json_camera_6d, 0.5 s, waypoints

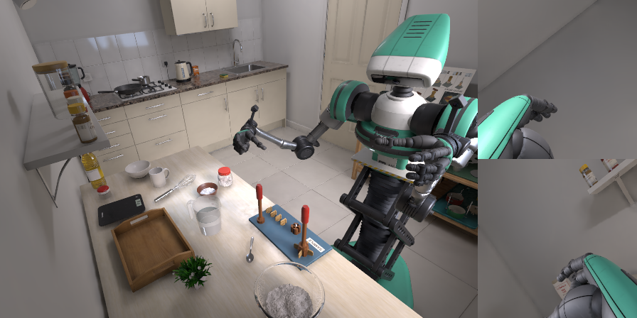R 52 -42 982, 47 54 -70, -85 6 -53, 52, tips 15 -1 125, 15 88 125, 6 43 74, -10 40 66, -21 39 60. L 313 -17 530, -100 -1 -4, -3 -37 93, 96, tips 15 12 123, 21 -106 124, 4 -106 125, -13 -107 122, -28 -104 102. Base. Camera 855, -8 -87 -49
{"right": {"position": [0.052, -0.042, 0.982], "rotation": [0.245, -0.841, -0.482, -0.847, 0.056, -0.528], "gripper": 0.052, "thumb": [0.015, -0.001, 0.125], "index": [0.015, 0.088, 0.125], "middle": [0.006, 0.043, 0.074], "ring": [-0.010, 0.040, 0.066], "little": [-0.021, 0.039, 0.060]}, "left": {"position": [0.313, -0.017, 0.530], "rotation": [0.024, -0.930, -0.366, -0.028, -0.366, 0.930], "gripper": 0.096, "thumb": [0.015, 0.012, 0.123], "index": [0.021, -0.106, 0.124], "middle": [0.004, -0.106, 0.125], "ring": [-0.013, -0.107, 0.122], "little": [-0.028, -0.104, 0.102]}, "base": [0.000, 0.000, 0.000]}

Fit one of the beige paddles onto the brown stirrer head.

{"right": {"position": [0.098, 0.025, 1.020], "rotation": [0.779, -0.450, -0.437, -0.541, -0.129, -0.831], "gripper": 0.030, "thumb": [0.015, 0.013, 0.124], "index": [0.015, 0.066, 0.126], "middle": [0.007, 0.043, 0.074], "ring": [-0.010, 0.041, 0.066], "little": [-0.021, 0.039, 0.060]}, "left": {"position": [0.313, -0.017, 0.530], "rotation": [0.030, -0.928, -0.371, -0.033, -0.372, 0.928], "gripper": 0.096, "thumb": [0.015, 0.012, 0.123], "index": [0.021, -0.106, 0.124], "middle": [0.004, -0.106, 0.125], "ring": [-0.013, -0.107, 0.122], "little": [-0.028, -0.104, 0.102]}, "base": [0.000, 0.000, 0.001]}
